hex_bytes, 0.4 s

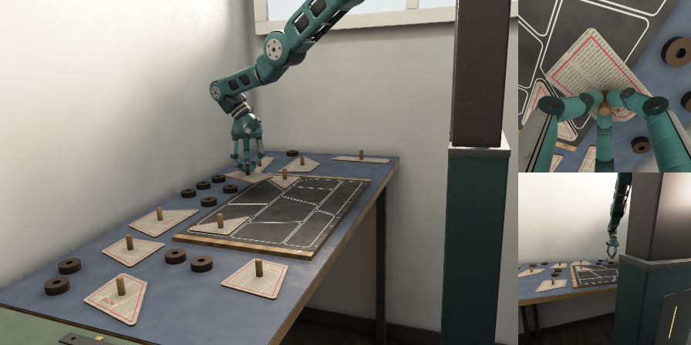R -58 371 1398, -3 100 1, -90 -3 43, 7, tips 0 -11 151, 10 6 151, -11 7 151. Base. Camera 1287, -2 27 96, 100 6 0

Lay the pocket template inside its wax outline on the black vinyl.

3B859F7E681A8155F5E9C80080D7F37F37F37E780D8007F3800800800
